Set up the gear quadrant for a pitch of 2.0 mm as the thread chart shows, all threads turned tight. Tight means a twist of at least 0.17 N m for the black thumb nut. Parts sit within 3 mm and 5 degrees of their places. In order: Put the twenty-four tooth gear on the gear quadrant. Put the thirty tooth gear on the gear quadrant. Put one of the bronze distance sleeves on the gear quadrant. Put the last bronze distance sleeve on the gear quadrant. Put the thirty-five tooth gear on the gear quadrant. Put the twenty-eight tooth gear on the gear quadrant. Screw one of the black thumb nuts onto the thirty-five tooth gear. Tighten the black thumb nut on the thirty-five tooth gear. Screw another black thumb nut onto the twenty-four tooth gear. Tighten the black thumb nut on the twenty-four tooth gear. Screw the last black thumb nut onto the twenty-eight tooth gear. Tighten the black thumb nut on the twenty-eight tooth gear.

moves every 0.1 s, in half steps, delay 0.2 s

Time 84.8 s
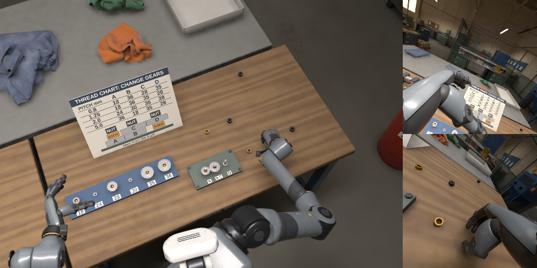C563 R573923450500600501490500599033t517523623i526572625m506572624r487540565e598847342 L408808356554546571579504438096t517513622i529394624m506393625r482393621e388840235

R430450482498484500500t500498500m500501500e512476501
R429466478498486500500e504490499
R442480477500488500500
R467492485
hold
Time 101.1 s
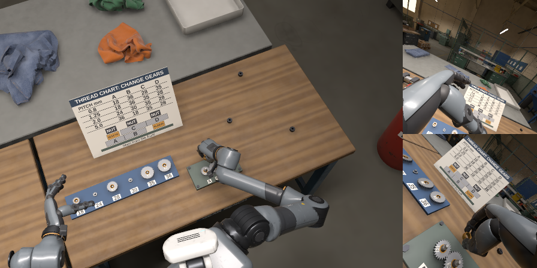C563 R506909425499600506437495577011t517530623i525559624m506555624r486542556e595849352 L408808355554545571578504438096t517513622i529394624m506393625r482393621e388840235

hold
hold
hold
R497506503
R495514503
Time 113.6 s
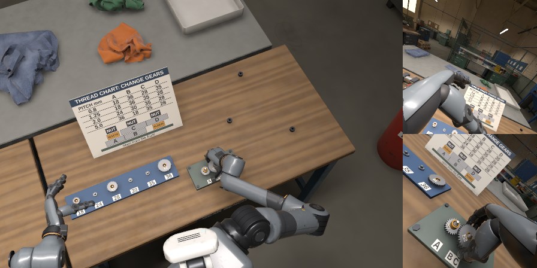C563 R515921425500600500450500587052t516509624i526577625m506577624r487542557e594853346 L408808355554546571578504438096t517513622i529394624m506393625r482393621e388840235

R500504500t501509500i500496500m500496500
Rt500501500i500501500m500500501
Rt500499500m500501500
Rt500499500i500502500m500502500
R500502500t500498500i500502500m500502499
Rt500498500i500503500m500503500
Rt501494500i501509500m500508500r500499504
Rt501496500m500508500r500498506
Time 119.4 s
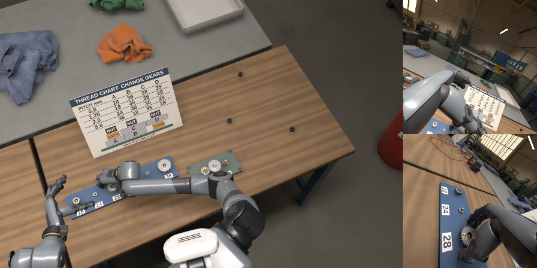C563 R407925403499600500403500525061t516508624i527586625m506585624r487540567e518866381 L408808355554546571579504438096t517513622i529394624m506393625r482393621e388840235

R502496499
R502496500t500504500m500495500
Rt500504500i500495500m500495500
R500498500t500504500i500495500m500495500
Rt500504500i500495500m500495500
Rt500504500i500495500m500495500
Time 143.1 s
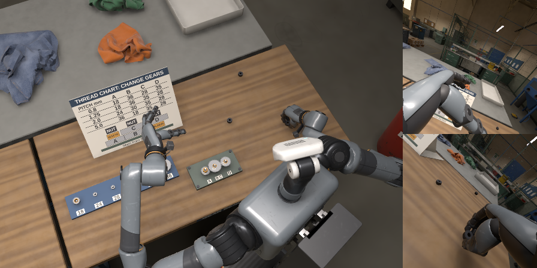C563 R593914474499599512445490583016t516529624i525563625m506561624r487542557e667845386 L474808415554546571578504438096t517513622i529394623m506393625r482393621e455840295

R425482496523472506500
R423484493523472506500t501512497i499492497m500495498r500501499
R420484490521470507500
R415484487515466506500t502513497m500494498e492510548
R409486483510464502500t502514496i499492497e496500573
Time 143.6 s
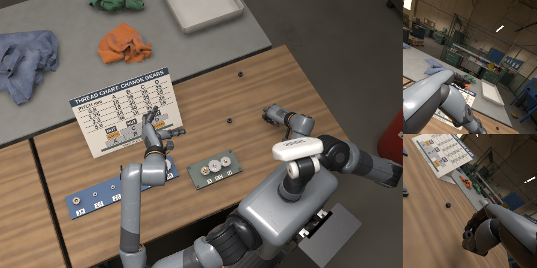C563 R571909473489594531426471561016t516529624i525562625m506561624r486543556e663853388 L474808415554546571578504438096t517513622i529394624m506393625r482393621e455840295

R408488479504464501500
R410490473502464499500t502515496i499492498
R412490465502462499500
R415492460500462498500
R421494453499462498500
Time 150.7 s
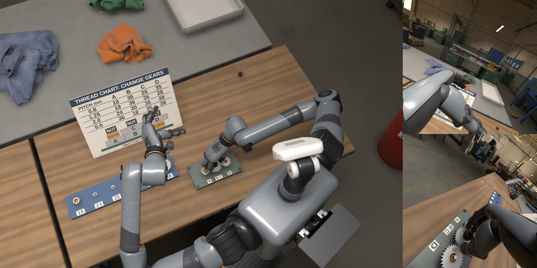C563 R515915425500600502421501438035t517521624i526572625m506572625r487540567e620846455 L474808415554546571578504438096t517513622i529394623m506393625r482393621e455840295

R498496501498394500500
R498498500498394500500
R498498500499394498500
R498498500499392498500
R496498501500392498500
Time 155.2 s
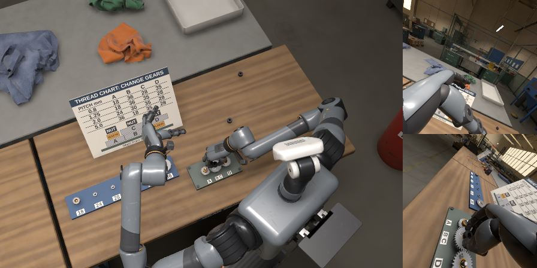C563 R515914424501600499401501513016t517531623i525564624m506563624r487542557e626857444 L475808415554546571578504438096t517513622i529394623m506393625r482393621e455840295

R496500501504610499500
R496500501504610499500
R498500501504608499500e419566405
R498498501502608499500
R498498501502610499500
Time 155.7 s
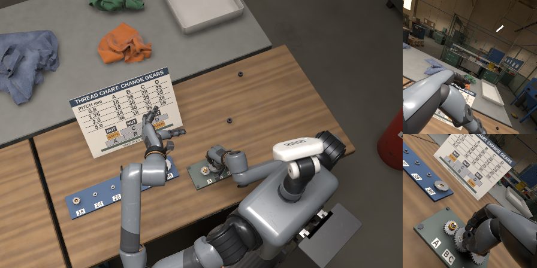C563 R515914424500600499460501592016t517530623i525563624m506563624r487542557e614880417 L474808415554546571578504438096t517513622i529394623m506393625r482393621e455840295

R498498501502602499500
R498498501502564499500
R500498500502524499500
hold
Rt503511497m500494498r500501500
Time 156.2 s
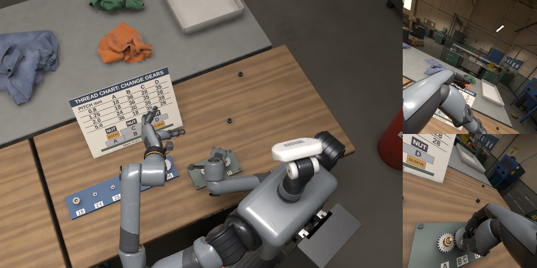C563 R515914424499600500527500596017t516531623i525563624m506564624r487542557e597885400 L474808415554545571578504438096t517513622i529394623m506393625r482393621e454840295

Rt502509498i500497500m500496498
R500498500500498500500t500503499i500499500m500499499r500500499
R500498500500496500500t499500500i500501500m500501500r500499500
R500500500500490500500t499499500m500502500
R500500500500480500500t500498500i500502500m500502500
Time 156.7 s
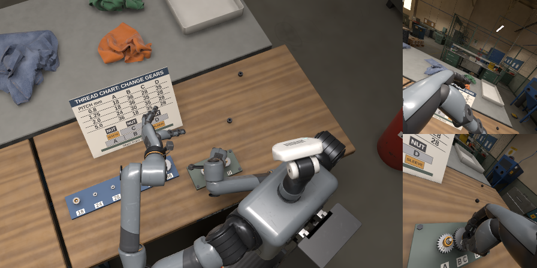C563 R515914424500600500526500596018t517530623i525564624m506564624r486542556e597885400 L474808415554545571578504438096t517513622i529394623m506393625r482393621e455840295

R502500500500460500500t500498500i500502500m500503500
R502500500500438500500t500493500i501506500m500506500r500500502
R502500500498416500500m500506500r500499505e575478570
R502500499498402500500r500499507
R502500500498396500500i500502501r500498506e586450594
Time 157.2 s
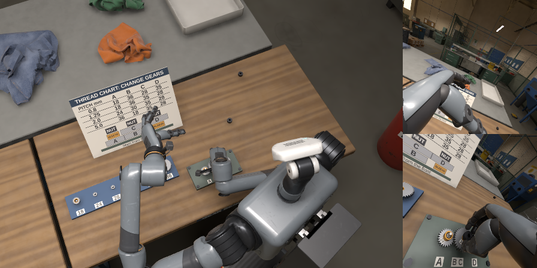C563 R515914424500600500481500598030t516523624i526570624m506570624r487542559e608883410 L474808415554545571578504438096t517513622i529394624m506393625r482393621e455840295

R502500500498394501500r500499505
R502500500498394501500
R502498500498394501500e544412602
R502498500498394501500r500500501
R501498502498396501500
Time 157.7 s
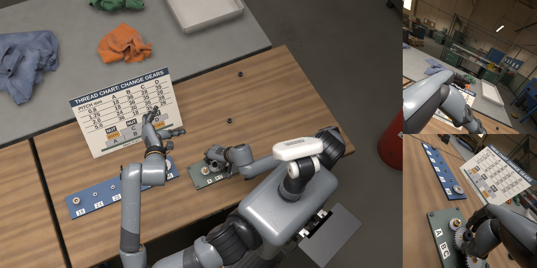C563 R515915424501600501407501538034t516522624i526572625m506572624r487540566e626866435 L474808415554545571578504438096t517513622i529394624m506393625r482393621e455840295

R500498502496398501500
R499498504496402501500
R499498506498408501500
R499498506498410500500
R499498504498410500500
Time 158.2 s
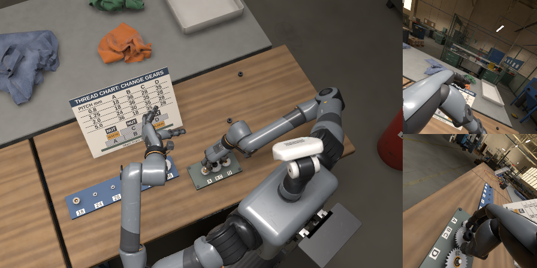C563 R515915424500600501414501448034t516522624i526572625m506572624r487540566e618839459 L474808415554546571578504438096t517513622i529394623m506393625r482393621e455840295

R498498501498404500500
R496498499496398499500
R497496497497396497500
R497496497499394498500
R497498497499392498500
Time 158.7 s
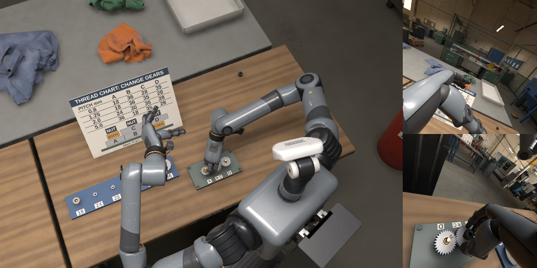C563 R515915425499600500488500401034t516522624i526572625m506572624r487540566e596834464 L474808415554546571578504438096t517513622i529394623m506393625r482393621e455840295

R499498498499394498500
R499498498500394498500e410496480
R498498500502392500500
R498498500502392500500
R499498498500392498500e436488476
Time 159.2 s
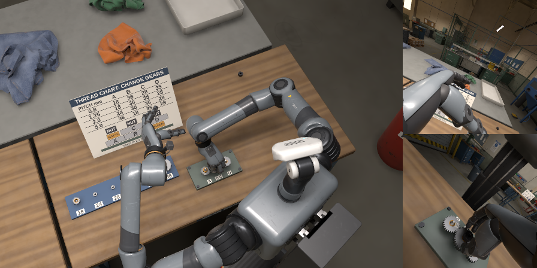C563 R515914424499600500576501435034t516522624i526572625m506572624r487540566e573835459 L474808415554546571578504438096t517513622i529394624m506393625r482393621e454840295

R499500498500394498500
R499498498502410499500e454472484
R500498498502450499500
hold
R501502502500498500500
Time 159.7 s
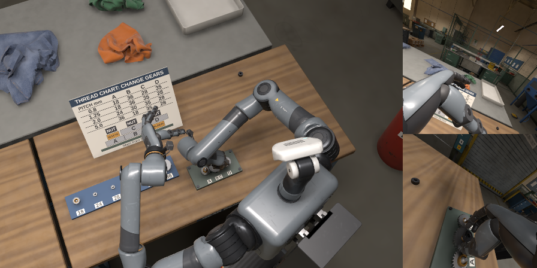C563 R514914424500600500600500509034t516522624i526572625m506572624r487540566e562831455 L474808415554545571578504438096t517513622i529394623m506393625r482393621e455840295

R500500502
hold
Rt501505500i499494499m500496500
Rt501510500i499489499m500491500
R500500500500502500500t500511500i499494500m500489500
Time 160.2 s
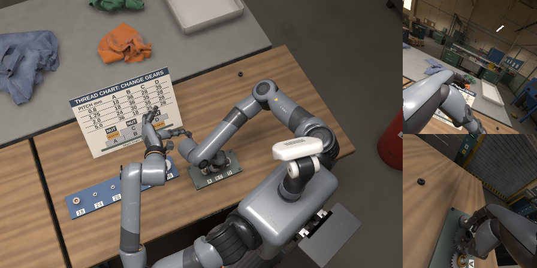C563 R515914424500600500599500511032t516522624i526570625m506571624r487540566e561830455 L474808415554546571578504438096t517513622i529394624m506393625r482393621e455840295

R500500500500504500500t500504500i500496500m500495500
R502500500500506500500t500498500i500501500
R502500500500508500500t501504498i500497499m500499499
R500500500500510500500t501511497i500495499m500496498r500500498
R500500500500514500500t501515496i499493498m500495498r500500497
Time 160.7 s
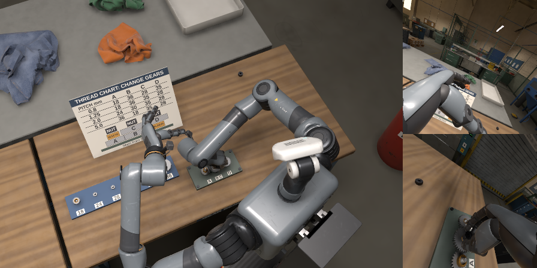C563 R515914424500600500600500508020t517527624i525564625m506564625r487540566e561830455 L474808415554546571578504438096t517513622i529394623m506393625r482393621e455840295

R500500500500520500500m500495498
R502500500500530500500t501509498i500496499m500497499r500500497
R502500499500546500500t502508498r500500497
R500500498500570500500e528506513
R502500500500588500500t502509498r500500497
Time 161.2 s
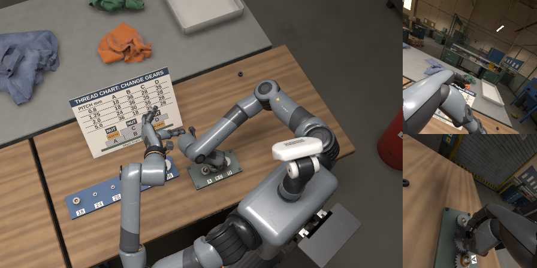C563 R515914424500600500598500481017t516530623i525563624m506563624r487540562e564832456 L474808415554546571578504438096t517513622i529394624m506393625r482393621e455840295

R502500500500600500500t502510498i500495499m500496499
R500500500500606500500t502511497i500494498r500501497e570506524
R500500500500608500500t502512497m500495498
R502502500500608500500
R500502500500608500500r500501499e595492518
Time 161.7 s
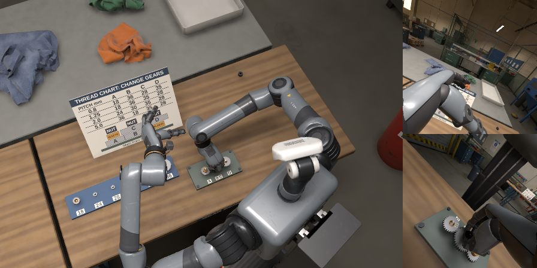C563 R515914424500600500544500410016t517531623i525563624m506563624r487541558e580833462 L474808415554546571578504438096t517513622i529394623m506393625r482393621e455840295

R500500500501608502500
R500502500501608502500
R500502502501606502500i499493498r500501499
R500502500500596502500e581506489
R500502500500588502500e578534476
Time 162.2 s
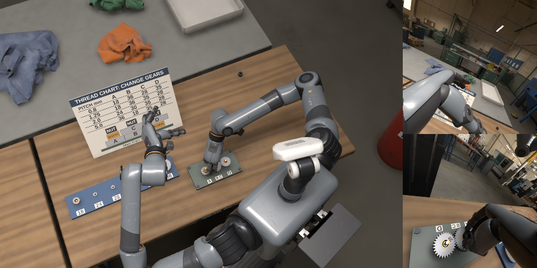C563 R515914424501600501447501415016t517531623i525563624m506563624r487542557e604831464 L474808415554545571578504438096t517513622i529394623m506393625r482393621e455840295

R498502500500586502500
R499502498502586500500
R499502498504590501500
R499502498504598501500
R498500500504606501500
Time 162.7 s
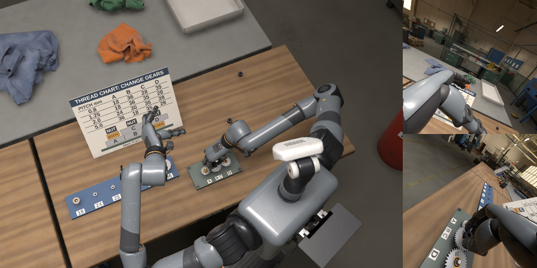C563 R515914424501600499404501472016t517531623i525563624m506563624r486542556e619841457 L474808415554546571578504438096t517513622i529394623m506393625r482393621e455840295

R498500500504608501500
R498502500504610501500
R498500501504610499500
R498500501502610499500e430576400
R498500501502610499500
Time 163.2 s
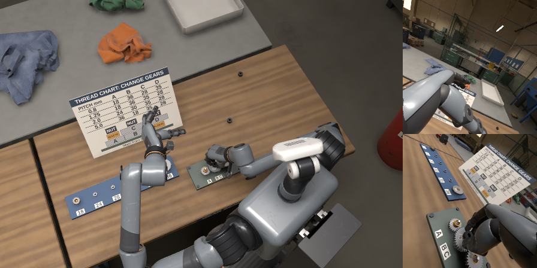C563 R515915424500600499431501572016t516530623i525563624m506562624r486542556e621873427 L474808415554546571578504438096t517513622i529394624m506393625r482393621e454840295

R498500501502610499500
R498500501503610497500e401534409
R500498500503592497500e412520416
R500498500503550497500
R500498500502516499500t504512497m500496499
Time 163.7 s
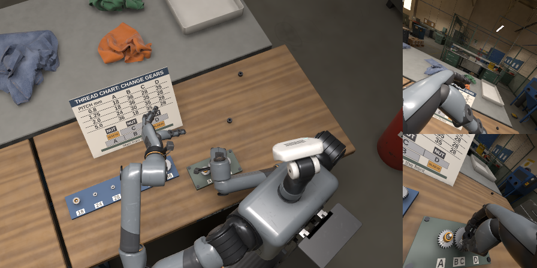C563 R515915424499600499514501599016t516530623i525562624m506562624r486542556e603884407 L474808415554546571578504438096t517513622i529394624m506393625r482393621e455840295

hold
hold
R500500500500498500500t502508498i500496499m500498499
R500500498500494500500t499501500i500499500m500500499
R500500498500490500500t499499500i500501500m500501500
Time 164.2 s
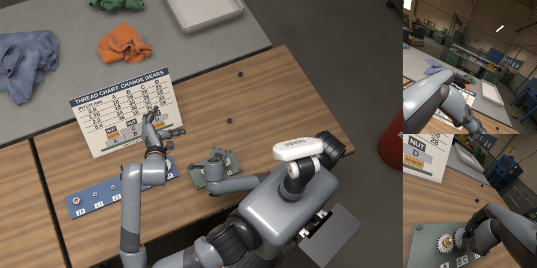C563 R515915424500600500527500596016t517530624i525563624m506562624r486542556e597885400 L474808415554546571578504438096t517513622i529394623m506393625r482393621e455840295

R500500498500480498500t499498500i500501500m500502500
R500500498500460500500t499498500i500501500m500502500
R500500500498438500500t500497500i500502500m500503500
R502500500498418500500t500493500i501507500m500508500r500499503
R502500500500402500500r500498506e584464585
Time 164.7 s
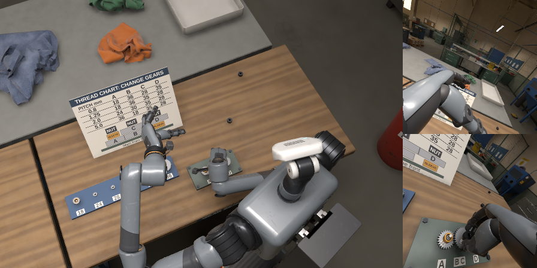C563 R515915424500600500497500600022t516527624i525565625m506566624r486542556e604884406 L474808415554545571578504438096t517513622i529394623m506393625r482393621e455840295

R502500500500394502500m500505500r500498507
R502500500498394501500r500499506
R502500500498394501500r500500504e562424598
R500498500498394501500r500500503
R501500502498394500500
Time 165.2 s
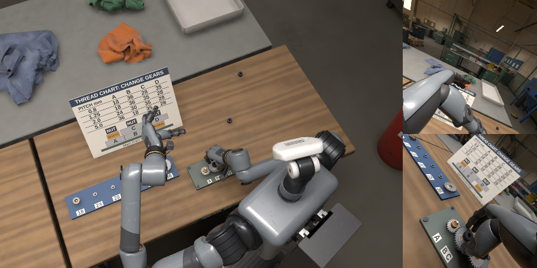C563 R515915424501600501423500563035t516521624i526572625m506572624r487540564e621874425 L474808415554546571578504438096t517513622i529394623m506393625r482393621e455840295

R501500502498396501500
R499498504496402501500
R499496504496406501500
R499496506498410500500
R499498506498412500500
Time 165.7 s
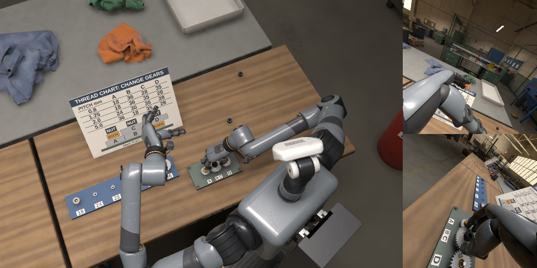C563 R515915424500600501407500464035t516521624i526572625m506572624r487540566e621844455 L474808415554546571578504438096t517513622i529394624m506393625r482393621e455840295

R499500504498410500500
R498498501498406500500
R498496500496400499500
R496496499497396497500
R496496499499392498500
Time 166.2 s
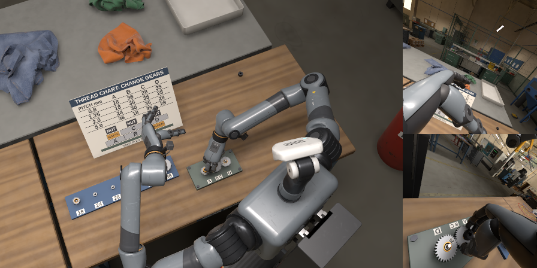C563 R515915425499600501466501406035t516521624i526572625m506572624r487540566e601833464 L474808415554546571578504438096t517513622i529394623m506393625r482393621e455840295

R496496499500392500500
R497498497500394498500e403502482
R499498498500392498500
R498498500500392498500
R498500500500392498500e424490475
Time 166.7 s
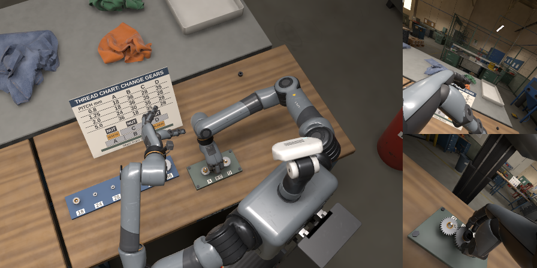C563 R515915424499600500560500420035t516521624i526572625m506572624r487540566e577835460 L474808415554546571578504438096t517513622i529394623m506393625r482393621e455840295

R498498500502392499500
R500498498502394499500
R499498498502406499500
R498498500502444499500
hold
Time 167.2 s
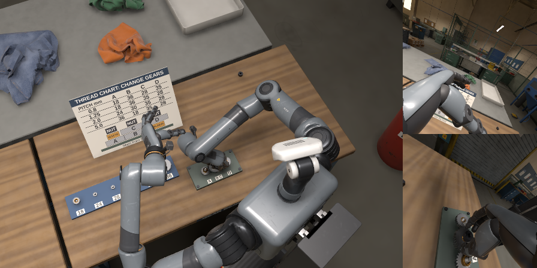C563 R514915424500600500600500504035t516521624i526572625m506572624r487540566e562832455 L474808415554546571578504438096t517513622i529394623m506393625r482393621e455840295

R500500500500498500500
hold
hold
R500498500500502500500t501505500i500496500m500497501
R502498499t501510500i499490500m500491501
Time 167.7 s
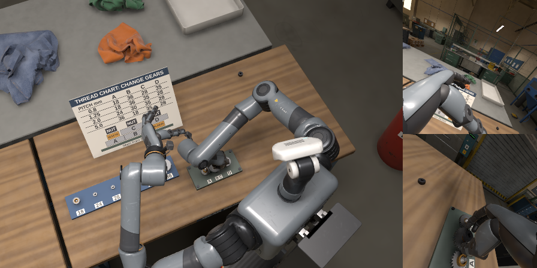C563 R514915424500600500599500512035t516521624i526572625m506572624r487540566e561832455 L474808415554546571578504438096t517513622i529394623m506393625r482393621e455840295

R502500500500504500500t500512500i499489500m500488500
R502500500500506500500t500503499i500498499m500498499
R500500500500506500500t501506498i500499499m500499498r500500498
R500500500500508500500t502511496i500497498m500498498r500500497
R502500500500514500500t501512497i500495499
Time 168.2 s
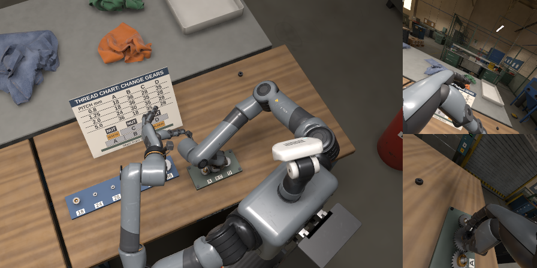C563 R515914424500600500600500508020t516529623i525564624m506565624r487540566e562832455 L474808415554546571578504438096t517513622i529394623m506393625r482393621e455840295

R502500500500518500500t501511497m500496499r500500497
R502500500500528500500i500495499r500500497
R502500500500540500500t502511497i500494499m500496499e515498508
R502500500500562500500r500500497
R502500500500584500500
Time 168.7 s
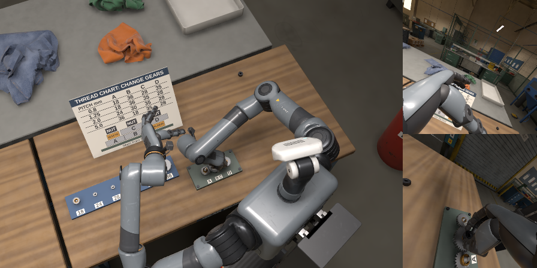C563 R514915424500600500599500485016t516531623i525563624m506563624r487540561e564833456 L474808415554546571578504438096t517513622i529394623m506393625r482393621e455840295

R502500500500598500500r500501497
R502500500500604500500e566506523
R502500499500608500500
R500500498500608500500r500501499
R500500500500608500500e592496519
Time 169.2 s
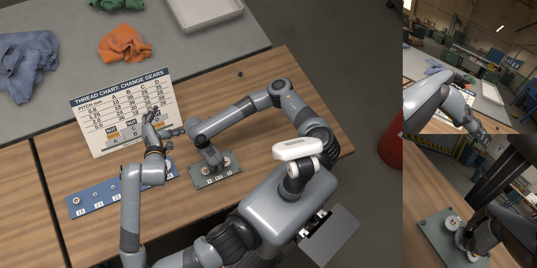C563 R515915424500600500549500413016t516531623i525563625m506563624r487541558e579835461 L474808415554546571578504438096t517513622i529394624m506393625r482393621e455840295

R500502500501608502500
R500502500501608502500
R500502500502606500500
R500502500500600500500
R500502500500594502500e584528476
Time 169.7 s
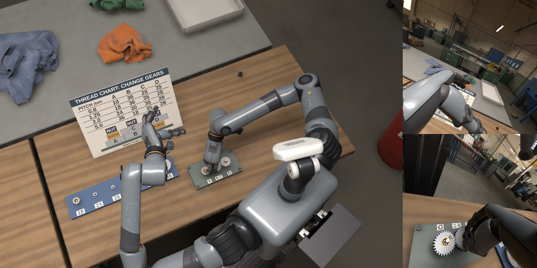C563 R515915424501600501461501408016t517531623i525563625m506563624r487542557e599834464 L474808415554546571578504438096t517513622i529394623m506393625r482393621e454840295

R500502500501590502500
R499502498501588502500
R499502498501590502500e561592429
R499502498504598501500
R498502500504608501500
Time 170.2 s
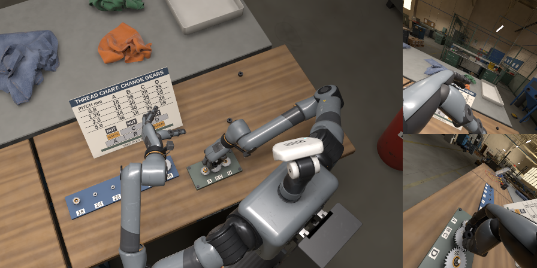C563 R515915424501600499402500478016t516531623i525563625m506563624r487542557e623847453 L474808415554546571578504438096t517513622i529394623m506393625r482393621e455840295

R496500499504610501500e500608393
R498500500504610499500
R498500501504610499500
R498500501502610499500e430576400
R498500501502610499500
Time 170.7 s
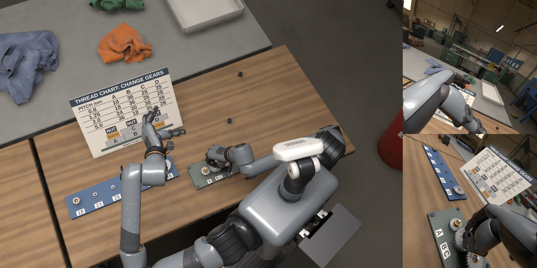C563 R515915424499600499429500571016t516531623i525563625m506563624r487542557e622874425 L474808415554546571578504438096t517513622i529394623m506393625r482393621e455840295

R498500501503608497500
R498500501503610497500e399530411
R500500500503596497500
R500498500502556499500
R500498500500518498500
